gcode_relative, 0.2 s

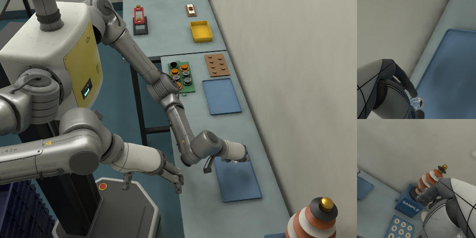R 419 -378 1241, 5 1 -100, 98 18 5, 104, tips 9 -10 133, 25 112 135, 7 113 135, -11 113 131. L 627 29 842, 0 44 -90, -99 -10 -5, 14, tips 16 -29 122, 18 -71 123, 7 -47 74, -11 -44 66. Base. Camera 577 -823 1920, -14 69 -71, 99 16 -3

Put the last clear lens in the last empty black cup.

T2 G91 G1 X0.0 Y0.0 Z1.6 A0.0 B0.0 C0.0 S10.3
